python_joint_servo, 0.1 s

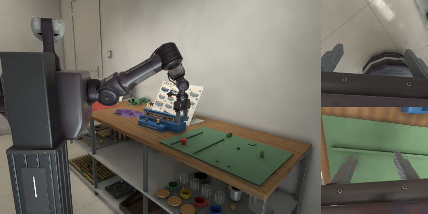R joints 22 125 -40 102 -67 26 39, 302 -594 877, 3 -3 -100, 78 -63 4, 69. L joints 23 -5 7 77 -37 -102 32, 554 185 648, 0 0 -100, 0 -100 0, 110. Torso joints 580. Base. Camera -859 -391 1237, 97 -7 -23, -6 -100 2
right.servo_j([0.377, 2.175, -0.701, 1.781, -1.165, 0.460, 0.678])
right.gripper.move(0.069)
left.servo_j([0.407, -0.090, 0.120, 1.345, -0.653, -1.784, 0.567])
left.gripper.move(0.110)
torso.move(0.580)
base.move(0.000, 0.000, 0.000)

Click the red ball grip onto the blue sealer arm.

right.servo_j([0.497, 2.259, -0.888, 1.872, -1.107, 0.470, 0.598])
left.servo_j([0.407, -0.089, 0.118, 1.344, -0.653, -1.783, 0.568])
